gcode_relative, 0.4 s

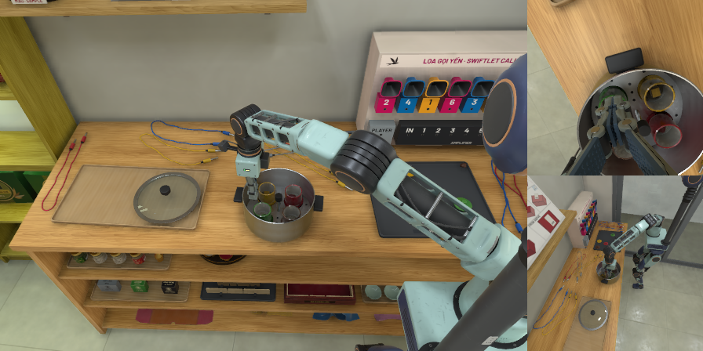R 422 524 132, 1 0 -100, 99 -14 1, 0. Base. Camera -319 443 1006, 68 4 -73, 3 -100 -3

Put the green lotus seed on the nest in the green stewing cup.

G91 G1 X-6.2 Y-12.2 Z-5.9
